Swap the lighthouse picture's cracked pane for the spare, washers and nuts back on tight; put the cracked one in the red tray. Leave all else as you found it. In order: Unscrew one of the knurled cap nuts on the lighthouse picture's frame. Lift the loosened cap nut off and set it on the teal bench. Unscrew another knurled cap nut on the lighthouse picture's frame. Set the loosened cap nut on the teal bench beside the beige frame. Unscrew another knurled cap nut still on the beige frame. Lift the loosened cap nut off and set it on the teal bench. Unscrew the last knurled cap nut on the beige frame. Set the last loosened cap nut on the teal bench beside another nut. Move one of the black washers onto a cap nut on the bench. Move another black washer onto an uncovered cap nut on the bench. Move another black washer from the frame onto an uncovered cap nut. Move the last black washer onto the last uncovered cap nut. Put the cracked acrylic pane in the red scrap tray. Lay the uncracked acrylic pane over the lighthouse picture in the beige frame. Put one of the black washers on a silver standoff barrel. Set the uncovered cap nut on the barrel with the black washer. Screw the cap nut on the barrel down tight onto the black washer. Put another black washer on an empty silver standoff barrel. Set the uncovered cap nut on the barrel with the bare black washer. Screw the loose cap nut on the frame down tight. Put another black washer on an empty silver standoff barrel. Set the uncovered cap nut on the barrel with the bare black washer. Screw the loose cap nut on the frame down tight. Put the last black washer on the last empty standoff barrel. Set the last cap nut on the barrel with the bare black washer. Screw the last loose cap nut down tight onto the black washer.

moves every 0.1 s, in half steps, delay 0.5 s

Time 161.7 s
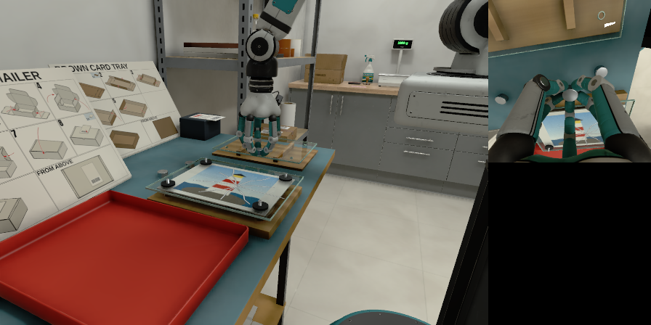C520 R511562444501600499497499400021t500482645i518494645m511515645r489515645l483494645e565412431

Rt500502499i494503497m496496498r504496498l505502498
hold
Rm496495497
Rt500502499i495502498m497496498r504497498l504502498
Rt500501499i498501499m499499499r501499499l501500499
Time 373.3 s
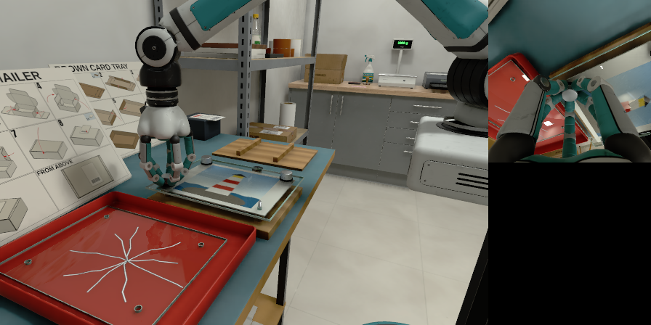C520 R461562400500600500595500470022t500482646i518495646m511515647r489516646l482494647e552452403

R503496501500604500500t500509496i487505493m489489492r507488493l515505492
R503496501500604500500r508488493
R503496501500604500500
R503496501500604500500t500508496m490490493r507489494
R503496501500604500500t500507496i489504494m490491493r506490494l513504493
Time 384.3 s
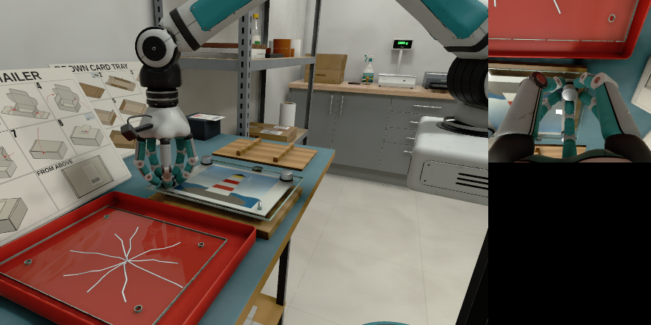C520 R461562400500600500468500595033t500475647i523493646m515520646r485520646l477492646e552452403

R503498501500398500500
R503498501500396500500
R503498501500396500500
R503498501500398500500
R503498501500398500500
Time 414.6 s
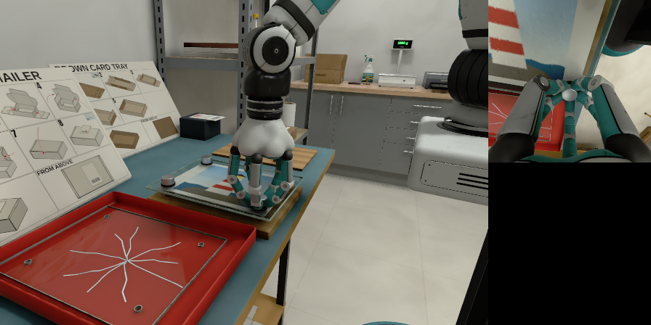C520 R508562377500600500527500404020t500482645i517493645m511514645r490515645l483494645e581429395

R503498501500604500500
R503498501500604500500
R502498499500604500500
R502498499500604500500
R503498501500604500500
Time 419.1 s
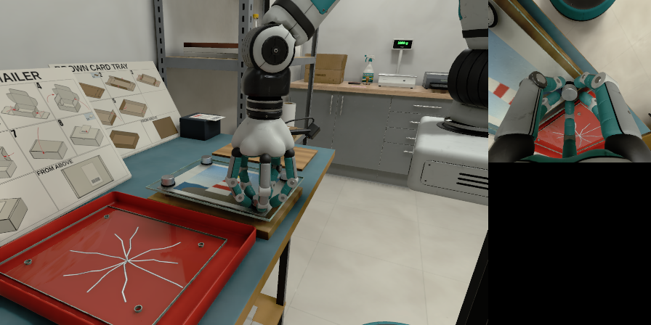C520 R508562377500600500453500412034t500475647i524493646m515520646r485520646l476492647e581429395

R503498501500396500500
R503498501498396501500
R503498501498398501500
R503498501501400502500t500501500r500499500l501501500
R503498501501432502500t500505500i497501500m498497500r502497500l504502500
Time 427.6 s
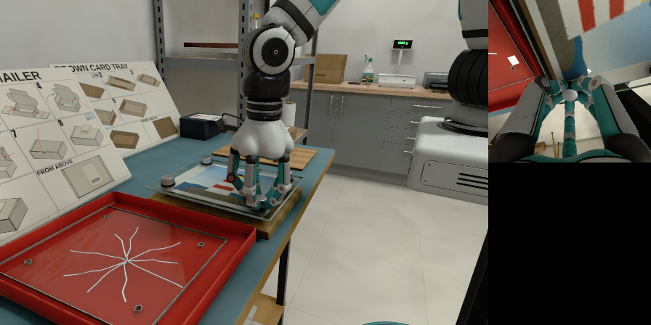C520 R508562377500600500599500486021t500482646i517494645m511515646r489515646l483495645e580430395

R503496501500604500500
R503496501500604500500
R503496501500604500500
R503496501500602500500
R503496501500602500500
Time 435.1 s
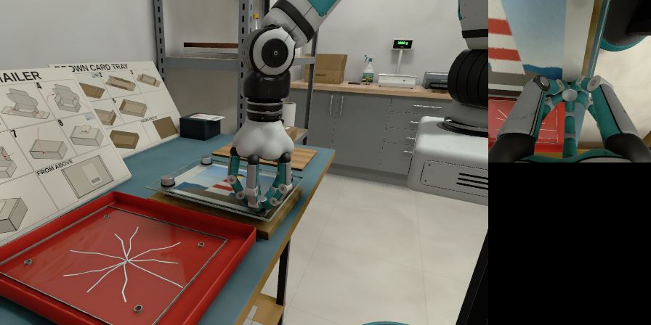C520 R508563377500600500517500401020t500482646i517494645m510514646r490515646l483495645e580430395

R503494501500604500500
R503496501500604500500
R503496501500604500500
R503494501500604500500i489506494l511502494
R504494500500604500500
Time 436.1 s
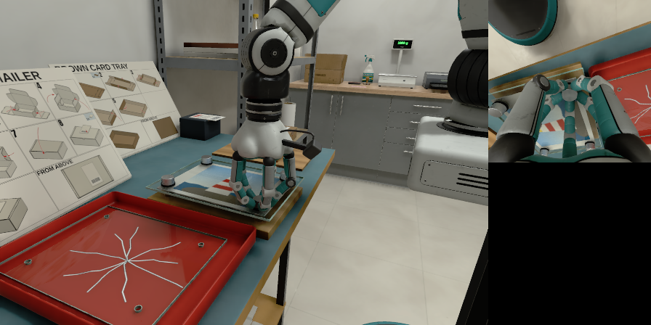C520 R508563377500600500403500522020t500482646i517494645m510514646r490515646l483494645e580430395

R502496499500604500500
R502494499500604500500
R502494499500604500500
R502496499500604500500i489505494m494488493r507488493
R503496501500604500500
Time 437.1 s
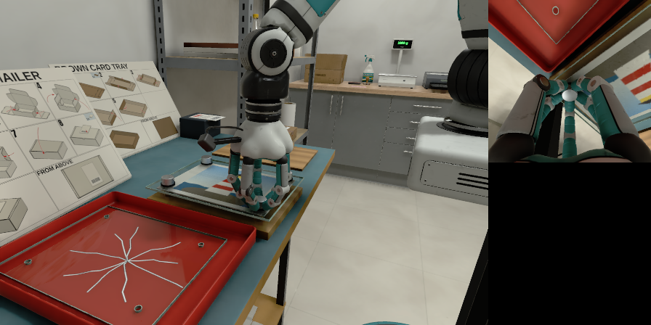C520 R508563377501600500558500581020t500482645i517494646m510515646r489515646l483494645e580430395

R503498501500462500500t500499499i501500499m500500499r500500499
R503498501500424500500t500498499i502500499m501502499r499501499l498499499
R504498500500402500500t500496499i503499499m502503499r498502499l497498499
R504498500500396500500t500498501m503503500r498502500
R503498501500396500500t500499501i502499501l498499501
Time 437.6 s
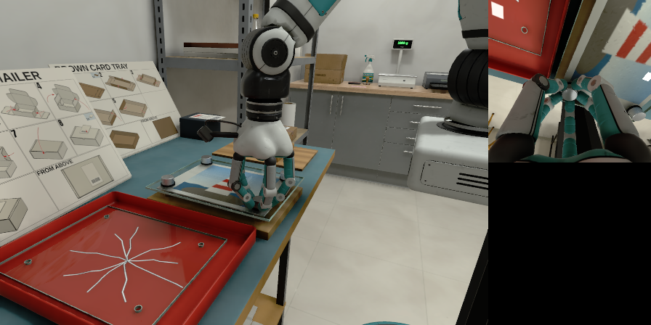C520 R508563377500600500585500553024t500480646i518494646m511516647r489517646l481494646e580430395

R503498501500398500500t500499501i502499501r499502501l499500501
R503498501499398498500i502499501r499502501l499500502
R503498501499396498500t500498501m501501501l499500501
R503498501500396500500i502500501r499501501l499500501
R503498501500398500500l499500500
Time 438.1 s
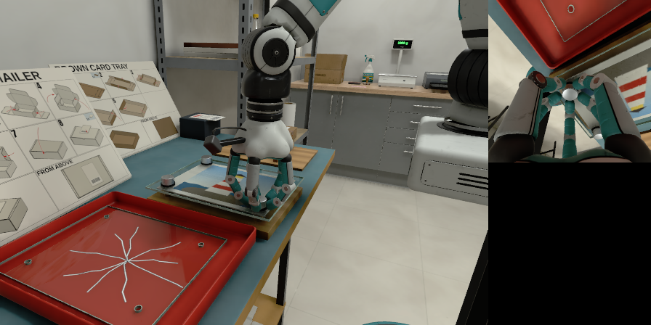C520 R508563377500600500523500597030t500477645i521493645m513519646r487518645l478492645e580430395

R503498501500398500500i501500500
R503498501500396500500
R503498501500396500500
R501498502500398500500
R501498502500398500500
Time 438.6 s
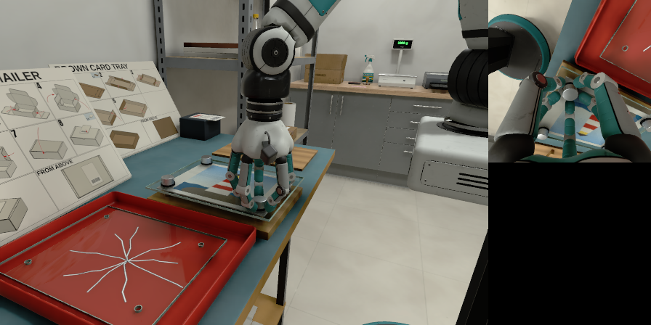C520 R508563377500600500432500574034t500475647i524492647m514521647r486520647l477492647e580430395

R503498501500396500500
R503498501500396500500
R503498501500398500500
R501498502500398500500
R501498502500396500500
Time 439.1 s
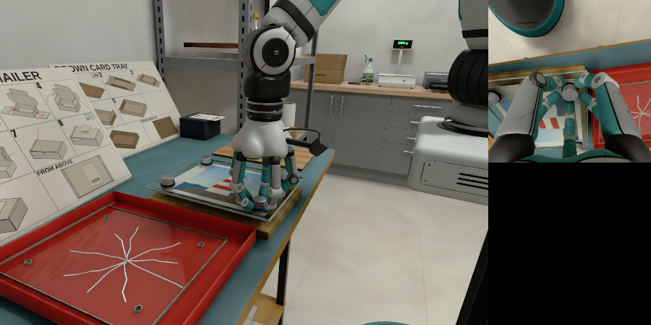C520 R508563377500600500401500485035t500475647i524492646m515521647r485521647l476492646e580430395

R503498501500396500500
R503498501500398500500
R502498499500398500500
R502498499500396500500
R503498501500396500500
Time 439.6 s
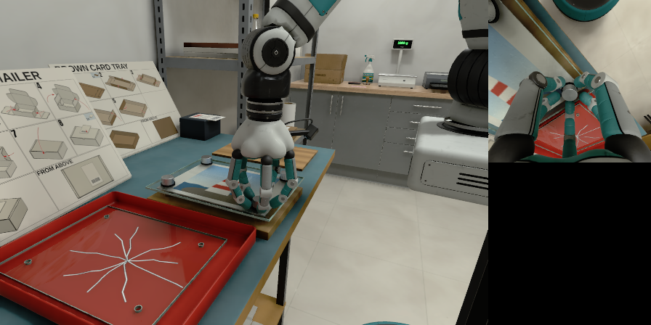C520 R508563377500600500457500410035t500475647i524492646m515521647r485521647l476492646e580430395

R503498501500398500500
R503498501500398500500
R503498501500396500500
R503498501500410500500t500503500i498500500m499497500r502497500l502501500
R503498501498450501500t500505500i496501500m497495500r503495500l504502500
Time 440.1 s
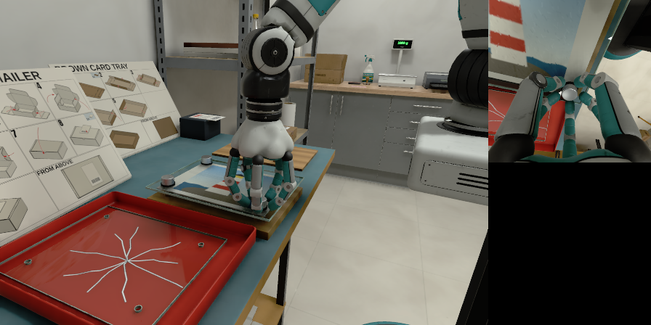C520 R508563377500600500552500414035t500475647i524492646m515521647r485521647l476492646e580430395

Rt500505500r503495500l504502500
Rt500505500i496502500m496495500r504495500l505502500
Rt500505500i496502500m496495500r504495500l505501500
Rt500500499i496502500m496495499r502497499l505501500
Rt500500499i495501500m500499499r501499499l501500500
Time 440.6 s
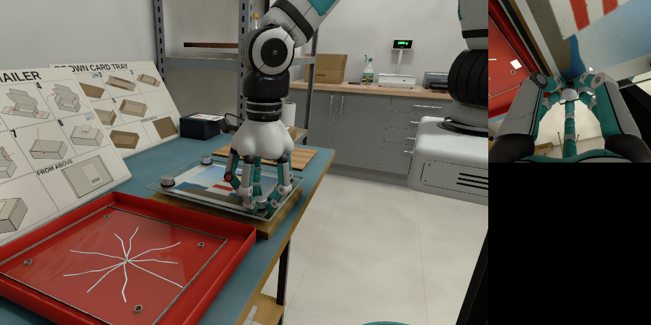C520 R508563377500600500599500486032t500476647i523492646m514520647r486519647l477492647e580430395

R501498502500514500500t500505498i496501498m496495497r504494497l504502498
R501498502500552500500t500510496i492503495m493491494r507490494l510504494
R501498502500588500500t500514494i487505492m489486491r511485491l516505491
R501498502500602500500i486505492m489485491r511484490l516504491
R501498502500604500500m489486490
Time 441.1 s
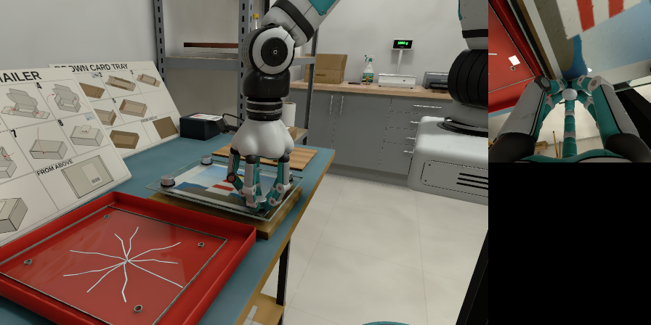C520 R508562377500600500599500487023t500480647i519494647m511515648r489515648l482494648e580430395

R501496502500606500500r509483490
R504496503502606499500l515503492
R504498503502604499500
R504498503501604502500
R504496503501604502500
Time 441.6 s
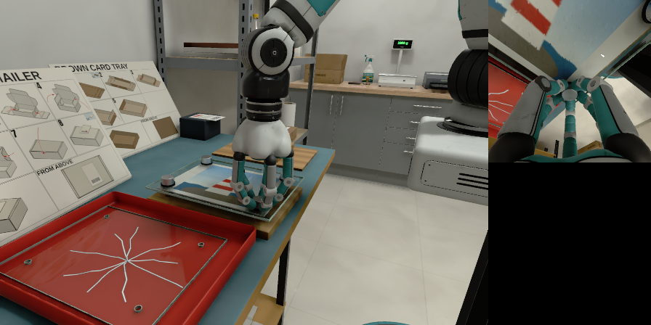C520 R508563377500600499571499429020t500482647i517494646m511514647r491515647l483495646e580430395

R504496503500604500500
R503496501500604500500
R503496501500606500500
R503496501500606500500
R504496500500604500500i487506492m489486491r508483490l515503491
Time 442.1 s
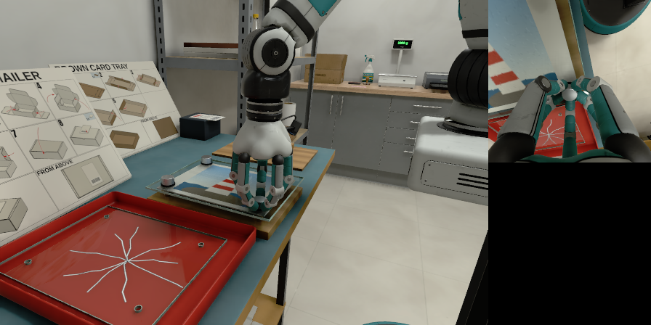C520 R508563377500600500479500402020t500482647i517494646m510514647r491515648l483495647e580430395

R504496500500604500500
R504496500500604500500
R504498500500604500500
R504498500498604501500
R504496498498606501500
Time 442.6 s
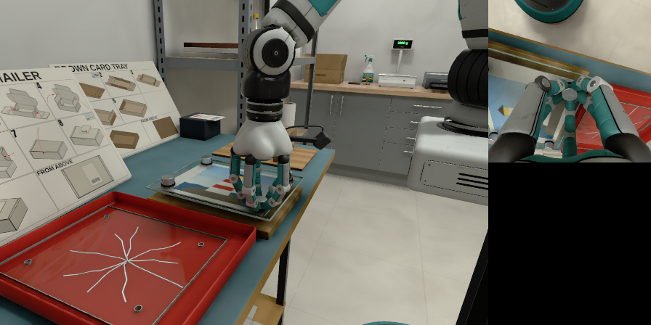C520 R508563377500600500407500464020t500482647i517494646m510514647r491515647l483495647e580430395

R504496498500586500500
R504496498500544500500
hold
Rr507482490
hold
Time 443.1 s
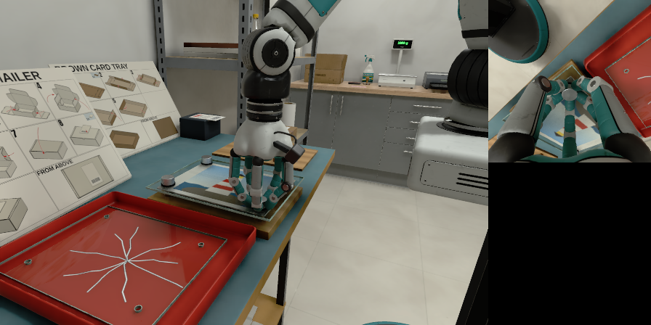C520 R508563377500600500419500558020t500482647i517495646m510514647r490515647l483495646e580430395

R504496498500516500500
R504496498500554500500i488507492m488487491r506481490l516502492
R504496498500582500500
R503498496498590501500
R503496496498574501500i488508492m487488490r505480489l516500491
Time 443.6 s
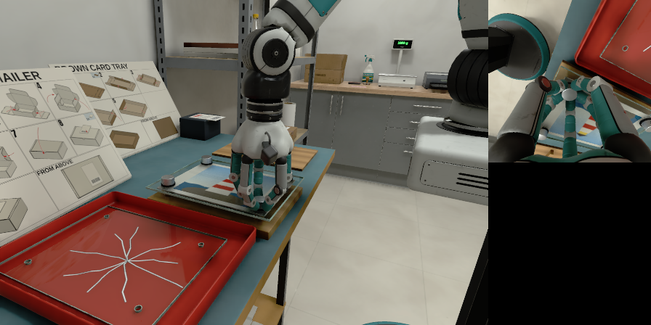C520 R508563377500600500439500579020t500482647i517494646m511514647r491515647l483495646e580430395

R504496498500540500500
Ri488510492m486489491r504480490l517499491
hold
Ri489511492m486490491r503479489
R502496499498518501500
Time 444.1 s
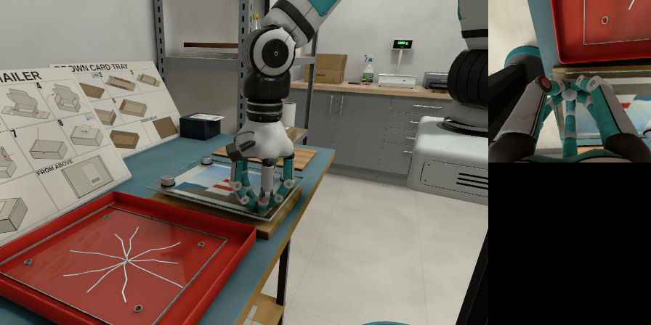C520 R508563377500600500494500600019t500482647i516493646m511513647r491516648l483496647e580430395

R502496499498554501500
R502496499498564501500i489512492m485490491l517498491
R502496499500538500500
Ri490513492m485491491l517497491
hold
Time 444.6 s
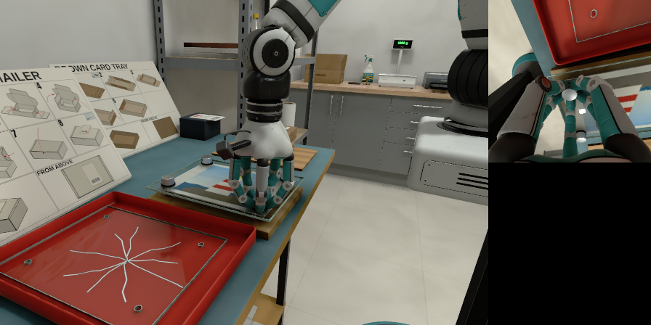C520 R508563377500600501506499600019t500482647i516493646m512513647r491515647l483496646e580430395

hold
Rt500507497i493506496m492495496r504489495l510499496
Rt500501500i499501500m499499500r500499500l501500500
Rt500499500i501500500m500501500r499500500l499500500
Rr499500500
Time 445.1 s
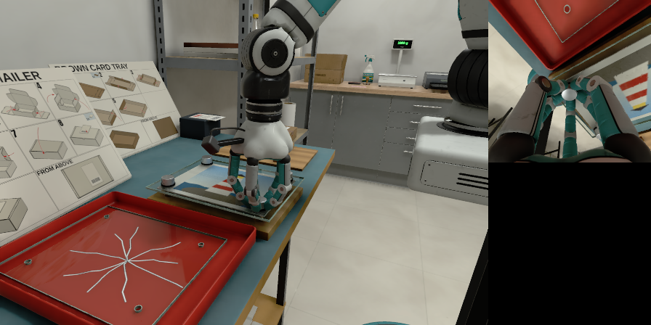C520 R508563377500600501537499593019t500482647i517493646m511513647r491515647l483496646e580430395

Rt500499499i501501499m500501499r499500499l500499499
Ri501500499r499500499l500499499
Rt500495499i505499499m502504499r496502499l496498499
R503492501t500493500i509498500m504509499r492506499l492496499
R503476501t500493500i509499501l492496500
R503454501t500499500i502501501m500503500r498501500l499498501
R504428503t500498500i502500501m501502500r499501500l498498501
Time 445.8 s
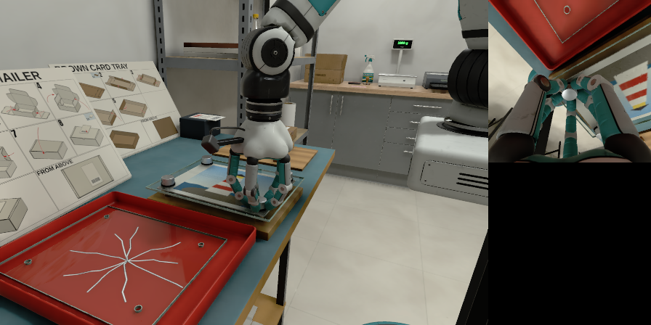C520 R508563377500600500537500593024t500480647i518492646m513514648r491518648l481496647e580430395

R510416511500502500500t500495500i505499500m502504500r497503500l496498500
R529424537500510500500t500491500i509497500m505507500r495506500l492497500
R546442564500518500500t500490500i511497500m506509500r493508500l490497500
R559462583500524500500t500490500i511497500m507509500r493509500l489496500
R565476591499528498500t500489500i511497500m507509500r493509500l489496500
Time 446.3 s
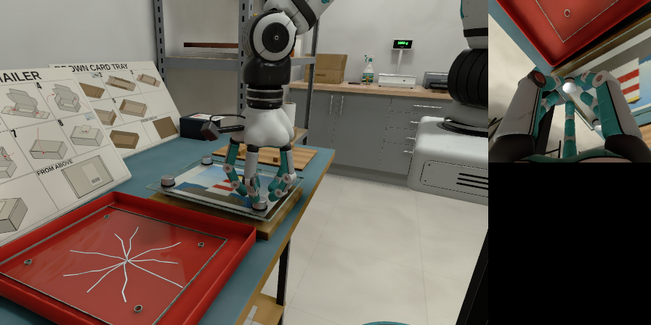C520 R508556377500600500538500593038t500474647i526491646m516522647r485522647l474492647e583428396

R566480593499528498500t500489500i511496500m507509500r493510500l489496500
R565480595502528499500t500489500i511496500m507510500r493510500l489497500
R565480595502528499500t500492500l492498500
R567480594502528499500
R567480594502528499500
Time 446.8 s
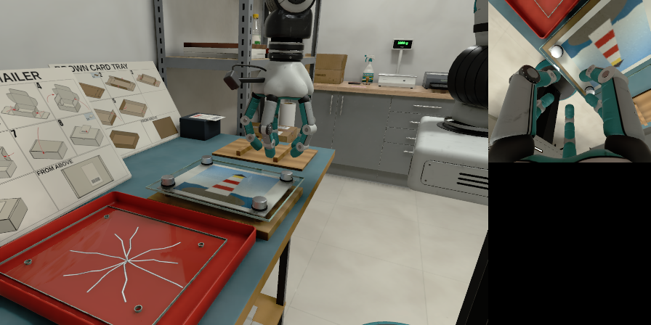C520 R519540391499600500551501586062t500461647i538488647m523531646r477531647l463488647e602421402

R559484583502524499500r499501500
R534490548502514499500
hold
hold
hold
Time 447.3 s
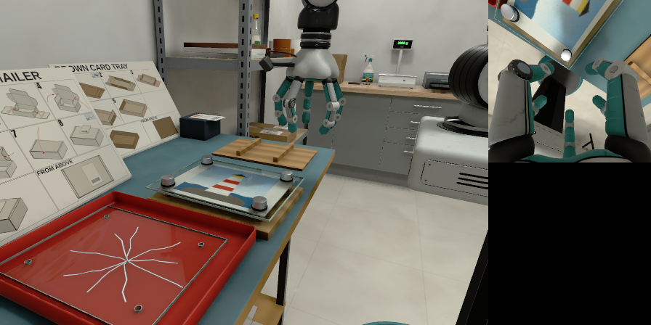C520 R536534417499600499572501570088t500448647i550484646m531542646r470542647l451484647e622419405

hold
hold
hold
hold
hold
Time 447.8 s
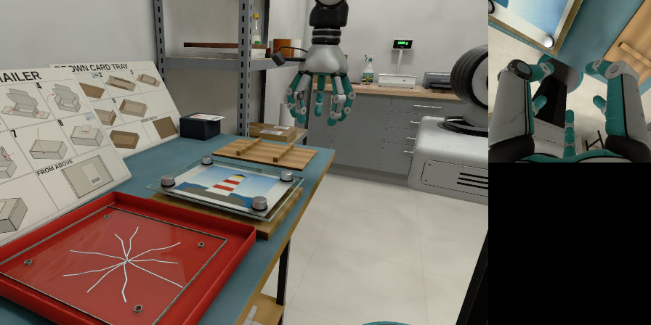C520 R542533425499600500578501563089t500447647i550484646m531542646r469543647l450484647e628420403

hold
hold
hold
hold
hold
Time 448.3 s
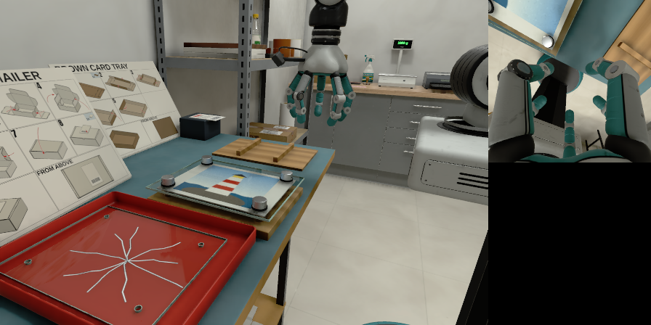C520 R542533425500600500578500563089t500447647i550484646m531542646r469543647l450484647e628420403

hold
hold
hold
hold
hold
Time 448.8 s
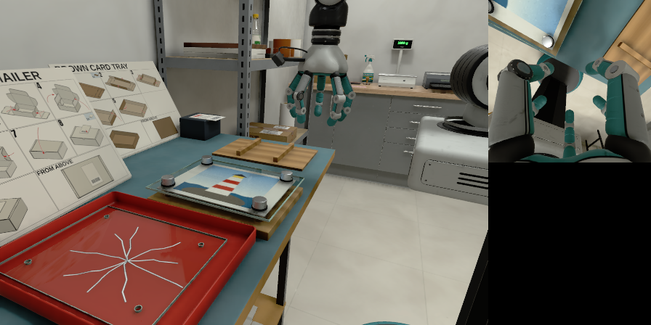C520 R542533425500600500578500563089t500447647i550484646m531542646r469543647l450484647e628420403

done
